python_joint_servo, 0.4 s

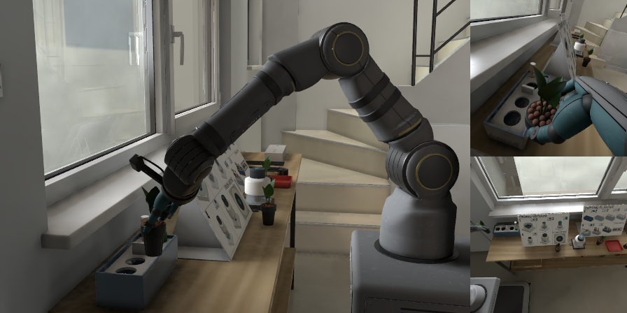R joints -17 32 12 98 117 -64 -11, 547 75 183, 55 -3 -84, -7 -100 -1, 29, tips 13 10 104, 12 66 106, 5 38 52. Torso joints 501. Base. Camera 200 967 487, 21 -96 -18, -98 -21 0
arm.servo_j([-0.293, 0.558, 0.204, 1.719, 2.037, -1.125, -0.189])
arm.gripper.move(0.029)
arm.move_thumb(0.013, 0.010, 0.104)
arm.move_index(0.012, 0.066, 0.106)
arm.move_middle(0.005, 0.038, 0.052)
torso.move(0.501)
base.move(0.000, 0.000, 0.000)

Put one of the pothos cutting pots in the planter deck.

arm.servo_j([-0.293, 0.559, 0.204, 1.718, 2.037, -1.126, -0.189])
arm.gripper.move(0.014)
arm.move_thumb(0.012, 0.020, 0.103)
arm.move_index(0.014, 0.055, 0.104)
base.move(0.005, 0.073, -0.155)
